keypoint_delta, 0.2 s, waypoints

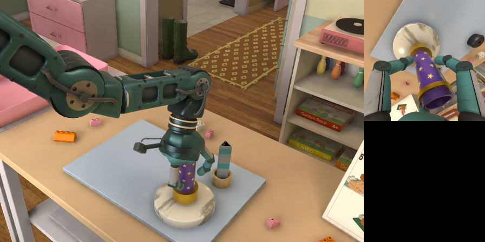R 31 636 727, 12 96 26, 39 -29 88, 52, tips 0 -35 152, 30 17 152, -29 17 152. Camera 1519, 2 56 83, 100 -3 0

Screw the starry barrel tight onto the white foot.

R529500501504501496380499500t500501500i500500500m500500500
